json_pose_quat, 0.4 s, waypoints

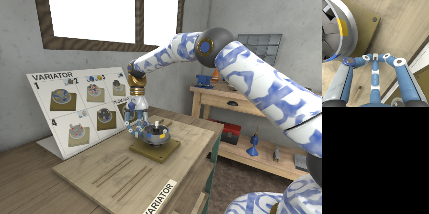R 607 -100 38, -14 16 -98, 99 -5 -15, 7, tips 0 -14 146, 11 8 146, -6 3 143. Base. Camera 218 374 356, 49 -81 -32, -85 -53 5
{"arm": {"position": [0.607, -0.100, 0.038], "rotation": [0.107, -0.724, -0.682, -0.005], "gripper": 0.007, "thumb": [0.000, -0.014, 0.146], "index": [0.011, 0.008, 0.146], "middle": [-0.006, 0.003, 0.143]}, "base": [0.000, 0.000, 0.000]}

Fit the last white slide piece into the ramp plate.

{"arm": {"position": [0.604, -0.097, 0.090], "rotation": [0.072, -0.529, -0.845, 0.005], "gripper": 0.000, "thumb": [0.000, -0.006, 0.143], "index": [0.003, -0.001, 0.141], "middle": [-0.003, 0.002, 0.142]}}
